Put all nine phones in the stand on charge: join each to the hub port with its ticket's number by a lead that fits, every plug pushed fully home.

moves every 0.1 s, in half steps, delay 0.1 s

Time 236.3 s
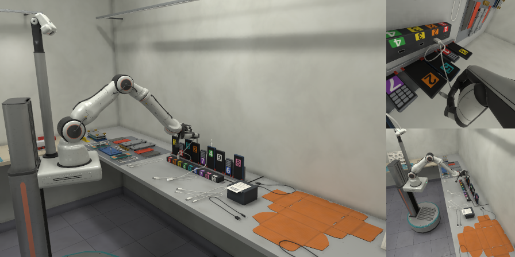C514 R506641768588525541453529583000t524556655i527574657m510564589r485561580l469559572e404539673

R500498498
hold
hold
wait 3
R493494497502502500500
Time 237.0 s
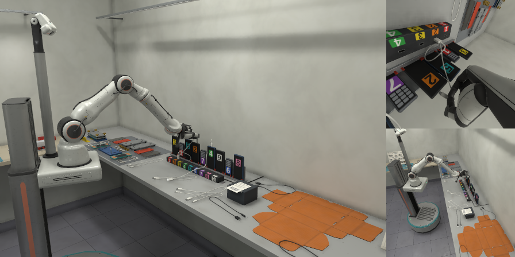C514 R506641768588525541453529583000t524556655i527574657m510564589r485561580l469559572e404539673

R489492496504502499500
R486490498506502497500
R488492498506504497500
R494496501
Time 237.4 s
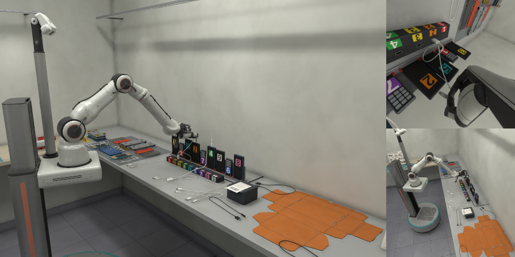C514 R504640767588523540454527585000t524556655i527574657m510564589r485561580l469559572e403538673

R501502504
R503506504
R503506504
hold
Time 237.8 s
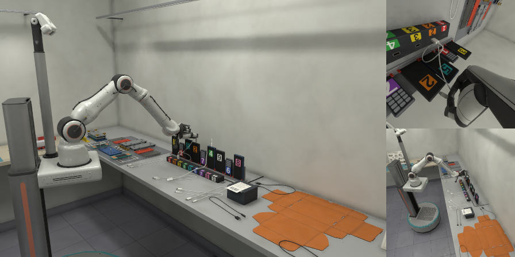C514 R504641769589523540455527585000t524556655i527574657m510564589r485561580l469559572e403539674

R500500502
R500500502
R500500500502498500500
R497500494511496494500
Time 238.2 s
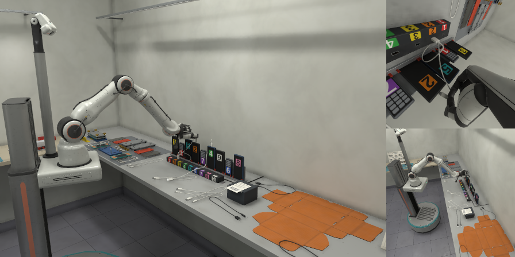C514 R505641770589523540455527585000t524556655i527574657m510564589r485561580l469559572e403540674

R494500487520496487500
R491502483523496480500
R493504483525496480500t501507497i501494497
R493506483525496480500t502508496i502493496
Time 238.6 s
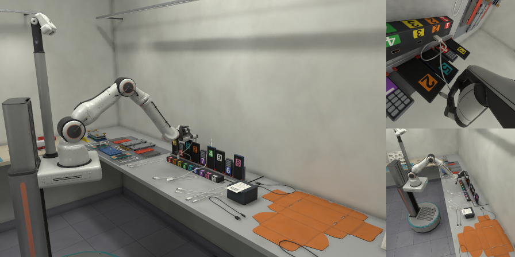C514 R503640768589508545455519587000t523556655i527574657m510564589r485561580l469559572e406543674

R495504483523496482500t502509496i502492496
R498504484520498499500t502509495i502491495
R502502488517500516500t502510494i501490494m500500499
R504502489516500524500
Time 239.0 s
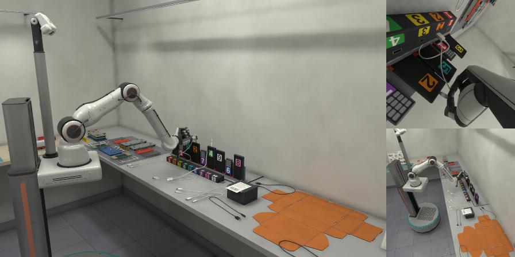C514 R503640766588496547454507588000t524557655i527574657m510564590r485561580l469559572e411550675

R504502489514500524500
R503502491509500517500
R499504494
hold
